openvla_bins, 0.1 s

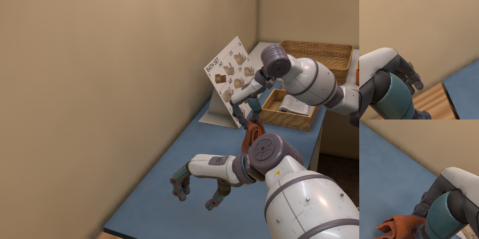R 240 15 1376, 20 88 44, -90 -1 43, 4, tips 16 38 153, 30 61 154, 6 63 155. L 44 188 939, -24 76 60, 89 42 -19, 46, tips 21 -25 153, 30 -91 155, 6 -91 154. Camera 1693, -8 -86 -50

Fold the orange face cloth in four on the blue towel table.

128 128 128 128 129 129 0 128 128 128 128 128 128 128 128 128 128 128 128 128 128 128 99 128 128 128 128 128 128 128 128 128
